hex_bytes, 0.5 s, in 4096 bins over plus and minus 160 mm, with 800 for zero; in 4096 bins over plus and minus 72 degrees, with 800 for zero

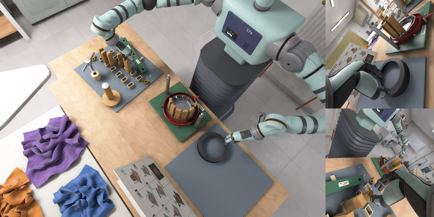R -151 814 621, 1 100 1, 86 0 -51, 20, tips 13 23 105, 20 55 106, 6 56 105. L 344 860 210, -10 98 -15, 98 12 13, 26, tips 12 -20 105, 20 -59 105, 5 -58 105. Base. Camera 952, 3 92 40, 100 -4 0

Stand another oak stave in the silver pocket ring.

7F48028D0800800800BE68008008008008008008008008007FD802802800800800AB9800800800800800800800800800800800800
